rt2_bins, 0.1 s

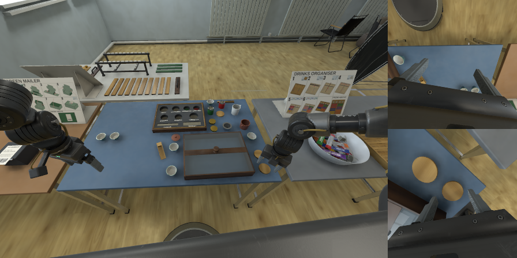R 400 -410 44, 0 0 -100, -67 -74 0, 73. L 400 359 223, 0 0 -100, 31 95 0, 110. Base. Camera 127 -8 694, 65 -7 -76, -11 -99 0

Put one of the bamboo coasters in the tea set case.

0 128 127 124 128 128 128 86 128 128 128 128 128 128 0 128 128 128
